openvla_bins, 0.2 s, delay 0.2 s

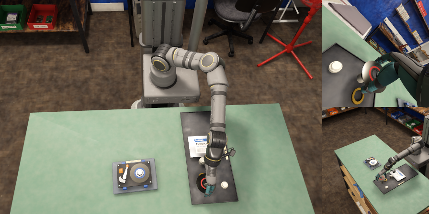R 197 316 1119, -5 56 83, -17 81 -56, 78, tips 13 -4 104, 18 86 105, 4 87 105. Base. Camera 1190, 3 -50 -87

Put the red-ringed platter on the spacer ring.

94 121 127 128 129 130 199 128 128 128 128 128 128 128 128 128 128 128 128
